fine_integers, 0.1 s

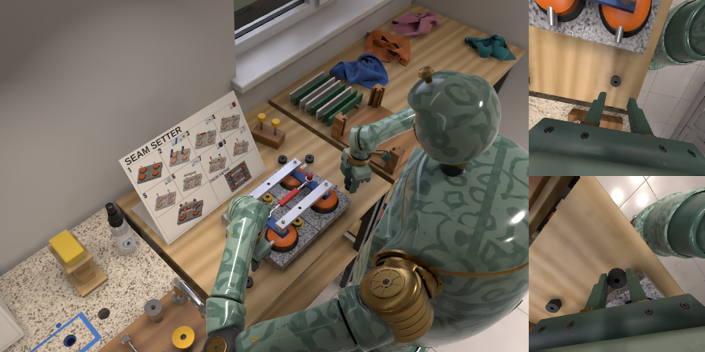R 274 -277 60, 1 1 -100, -72 69 0, 31. L 395 155 141, 0 0 -100, -97 26 0, 38. Base. Camera 114 613 1123, 30 -57 -77, -87 -49 2
27396,-27709,6007,-12275,28787,63,3104,39477,15531,14065,19157,-24875,52,3782,0,0,0

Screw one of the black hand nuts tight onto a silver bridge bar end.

28120,-26533,10570,-13805,28188,74,2496,39494,15538,14081,19155,-24873,55,3782,-3,3,-2
